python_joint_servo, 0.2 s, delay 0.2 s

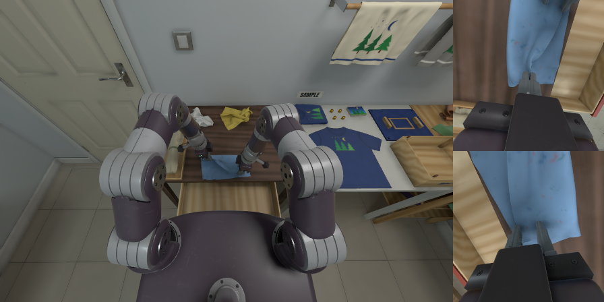R joints -11 45 43 79 55 15 -125, 429 -70 800, 3 22 -98, 99 -13 0, 31. L joints -7 39 38 80 31 24 -111, 461 91 862, 1 -21 -98, -100 0 -1, 2. Torso joints 769. Base. Head 0 57. Camera 13 0 1631, 54 0 -84, 0 -100 0
right.servo_j([-0.193, 0.790, 0.743, 1.383, 0.951, 0.257, -2.175])
right.gripper.move(0.031)
left.servo_j([-0.127, 0.678, 0.668, 1.391, 0.535, 0.421, -1.939])
left.gripper.move(0.002)
torso.move(0.769)
base.move(0.000, 0.000, 0.000)
head.move(0.002, 1.001)

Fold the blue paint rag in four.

right.servo_j([-0.194, 0.800, 0.754, 1.365, 0.961, 0.254, -2.184])
left.servo_j([-0.126, 0.679, 0.668, 1.390, 0.534, 0.422, -1.939])
left.gripper.move(0.000)
